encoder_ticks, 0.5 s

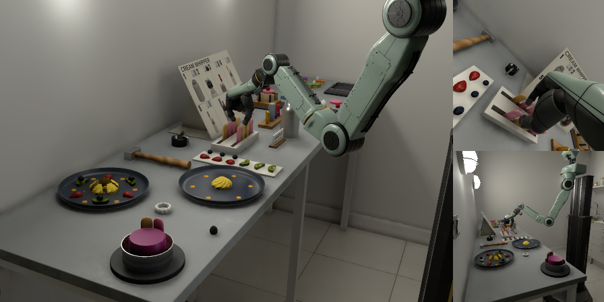R joints 31 19 105 6 -82 -24, 618 -294 115, 4 -21 -98, 98 -16 8, 15, tips 20 32 149, 21 80 150, 8 52 89, -13 48 79. Torso joints 731. Base. Camera 35 1364 672, 33 -87 -36, -93 -37 3
2403,2264,3246,2113,1119,1771,15,20,32,149,21,80,150,8,52,89,-13,48,79,731,0,0,2048

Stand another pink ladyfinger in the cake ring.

2402,2251,3220,2113,1159,1766,7,20,38,149,21,75,150,7,53,89,-13,48,79,731,0,0,2048
